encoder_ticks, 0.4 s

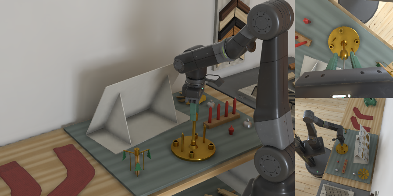R joints 16 17 100 0 63 155, 404 -168 983, 0 0 -100, -15 99 0, 36. Torso joints 411. Camera -128 1289 1806, 40 -80 -44, -90 -44 -1
2232,2245,3185,2047,2764,3811,36,411

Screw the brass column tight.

2233,2245,3189,2046,2760,3239,36,411
